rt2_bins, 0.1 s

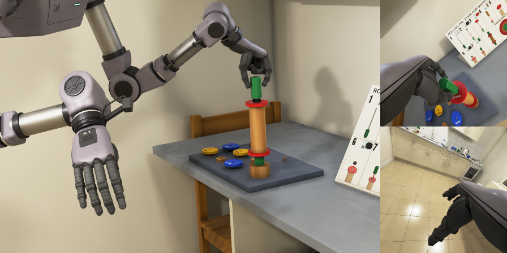R 307 -393 229, 24 -2 -97, 28 -96 9, 96, tips 15 -12 123, 26 105 124, 5 106 125, -16 106 122, -40 102 103. L 482 353 299, 1 -1 -100, -83 -55 0, 19, tips 15 -23 124, 23 -70 125, 5 -43 72, -11 -41 63, -27 -38 57. Base. Camera 702 -1442 623, -22 95 -24, 97 21 -7

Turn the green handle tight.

0 128 128 128 128 128 128 0 128 128 128 128 128 128 128 128 128 128 128 128 128 128 128 128 128 128 128 128 168 206 128 128 128 128 128 128 128 128 129 128 129 129 128 128 128 128 128 128
